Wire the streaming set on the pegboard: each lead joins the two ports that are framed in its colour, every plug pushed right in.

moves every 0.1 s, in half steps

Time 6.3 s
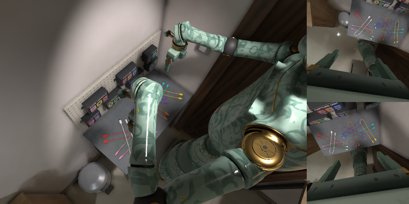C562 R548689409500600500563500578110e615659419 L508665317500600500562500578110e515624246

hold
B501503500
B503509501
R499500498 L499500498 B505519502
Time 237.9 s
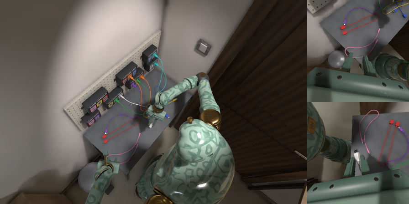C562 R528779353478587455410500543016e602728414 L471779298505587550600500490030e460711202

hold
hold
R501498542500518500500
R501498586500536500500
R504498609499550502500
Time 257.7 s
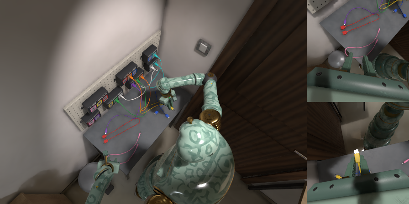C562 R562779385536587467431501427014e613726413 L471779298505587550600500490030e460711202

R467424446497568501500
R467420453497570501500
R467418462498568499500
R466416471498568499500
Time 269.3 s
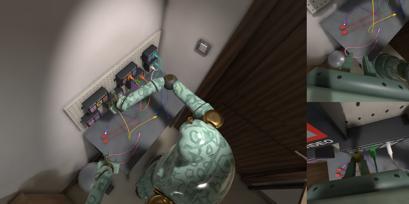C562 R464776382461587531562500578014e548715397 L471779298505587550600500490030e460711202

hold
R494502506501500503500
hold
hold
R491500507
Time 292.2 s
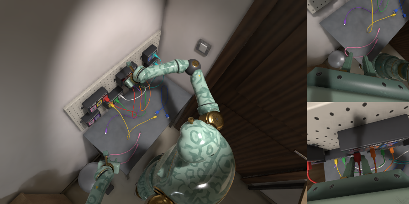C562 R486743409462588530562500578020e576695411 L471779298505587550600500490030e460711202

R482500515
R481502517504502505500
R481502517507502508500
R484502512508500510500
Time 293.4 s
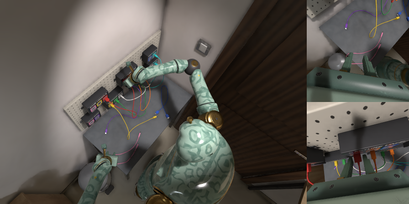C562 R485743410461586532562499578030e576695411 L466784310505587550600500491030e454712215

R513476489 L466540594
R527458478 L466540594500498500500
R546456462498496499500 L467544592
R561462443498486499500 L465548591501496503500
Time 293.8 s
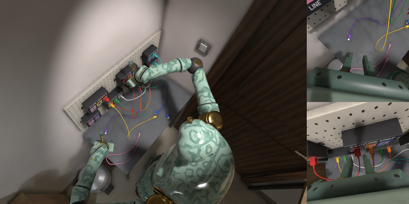C562 R490736406460586531561500579030e580692412 L459794331505587549600499491030e451718237

R571482423498466499500e560488508 L467550585e508532590
R570506409499448497500 L471550573502498501500e514534580
R552540407499436497500 L474552557e516538563
R531568416498434499500 L479548536
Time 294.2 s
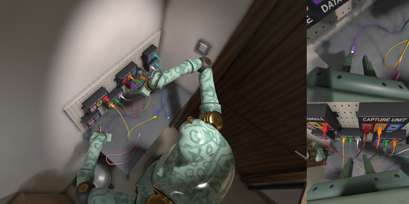C562 R503736390453586519537500593030e593693414 L453803345504587550600499492030e453726254

R516586426498436499500 L487530518
R506592434500440500500
R502584445500456500500 L500500500
R500570461498474499500
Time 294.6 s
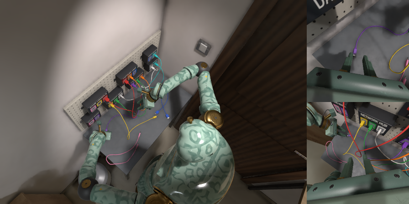C562 R506756373450587495489499599030e593706416 L451809349504587550600500493030e455729257

R499540478498488499500
R500512493
hold
hold
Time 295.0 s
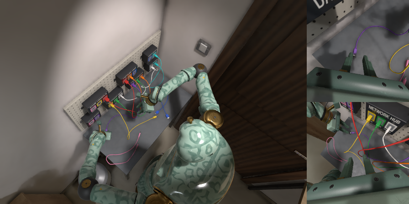C562 R505761371451587492484500599030e592709416 L451809349504587550600500493030e455729257

L494522518500500500497
L489544535500500500497
L490544533
L493532524
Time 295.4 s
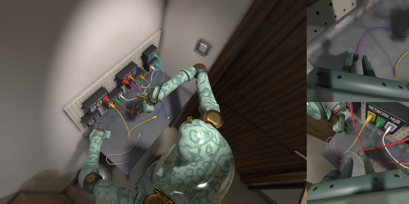C562 R505762371451587492484500599030e592709416 L449816355504587550600500493027e458735264

L497526510
L501526503
L500524500
L500518500
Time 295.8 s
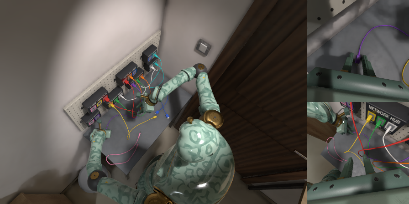C562 R505761371451587492484500599030e592709416 L449822356504587550600500493027e461740266

L500512500
L500506500
hold
hold
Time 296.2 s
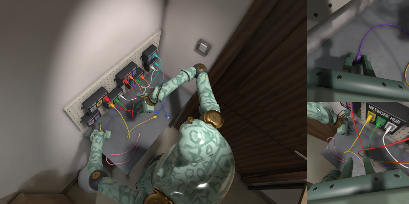C562 R505761370451587492484500599030e592709416 L448823356504587550600500493027e462741267

hold
L501504498
L501504498500500500473
hold
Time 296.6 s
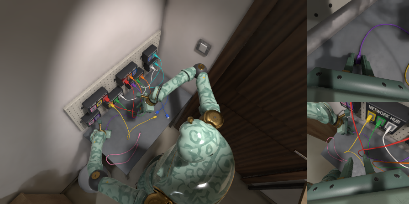C562 R505761371451587492484500599030e592709416 L448823356503586550600501493012e462741267

hold
L504504500
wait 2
L506492485501518498500
L507480469501538498500
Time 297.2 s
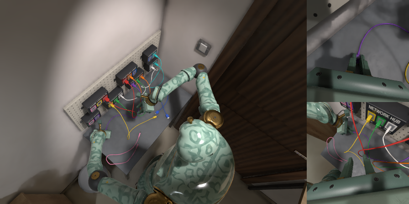C562 R505762371451587492484500599030e592709416 L449823355506586550599500488012e461741265

L503476451500548500500
L501482436500552500500
L499492430500554500500
L498502427500554500500
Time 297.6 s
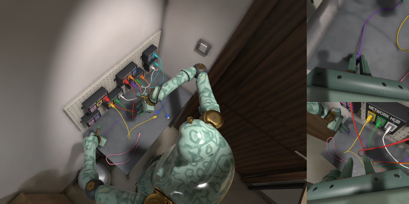C562 R505761371451587492484500599030e592709416 L449819342524587544587501451012e459742256

L500510437498550499500e499506486
L500516452498542499500e503506502
L500514472500524500500
L499512486
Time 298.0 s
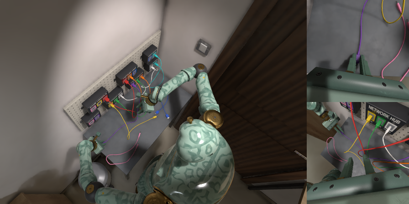C562 R505761371451587492484500599030e592709416 L449822331536586535569500428012e459744254

L500508493
L501504498500500500514
hold
hold
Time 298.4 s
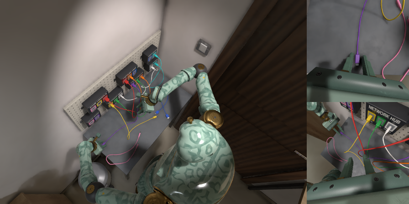C562 R505761371451587492484500599030e592709416 L449823330536587535569500428026e460744254

hold
L501496498
L501478498
L499456497
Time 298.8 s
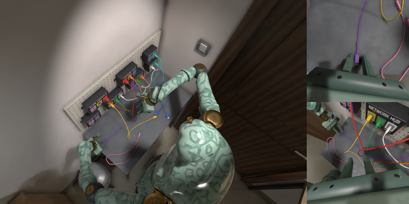C562 R505762371451587492484500599030e592709416 L449821330536587535569500428026e459743253

L490434489
L481420477
L481412454e474444441
L487416439
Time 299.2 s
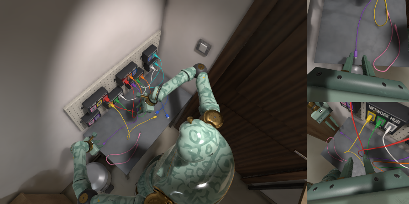C562 R505762371451587492484500599030e592709416 L445805325536587535569501428026e454734243

L493448457
L499482486
L500498500
hold
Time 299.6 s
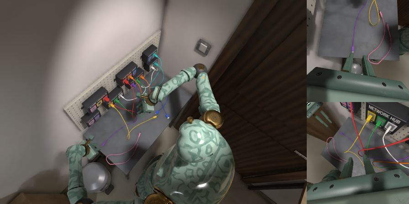C562 R505762371451587492484500599030e592709416 L444798320536587535569500428026e453730237

R497498494 L501496494
R472494469 L500474472
R442492441 L497450450
R422500420502496501500 L496436435500498500500
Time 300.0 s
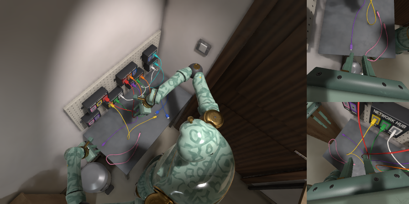C562 R501761366451587492484500599030e581708414 L444795316536587535569501428026e452727231

R415510411502492501500 L496434431
R415520411500484500500 L500440437
R415528411499478502500 L502450450
R415536416499474502500 L500472472
